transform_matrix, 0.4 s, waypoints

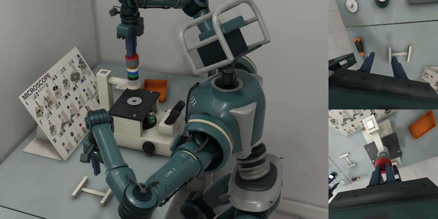R 411 -119 377, 1 0 -100, -15 -99 0, 14. L 333 318 177, 1 0 -100, 95 -30 1, 48. Base. Camera -217 1270 1161, 28 -78 -56, -94 -33 -1
right matrix: 0.989 -0.150 0.015 0.411 -0.150 -0.989 0.002 -0.119 0.014 -0.004 -1.000 0.377; gripper: 0.014
left matrix: 0.301 0.954 0.006 0.333 0.954 -0.301 0.001 0.318 0.002 0.005 -1.000 0.177; gripper: 0.048
base: 0.000 0.000 0.000

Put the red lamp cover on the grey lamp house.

right matrix: 0.989 -0.150 0.016 0.411 -0.150 -0.989 0.002 -0.119 0.016 -0.004 -1.000 0.376; gripper: 0.027
left matrix: 0.301 0.954 0.005 0.333 0.954 -0.301 0.001 0.318 0.002 0.005 -1.000 0.176
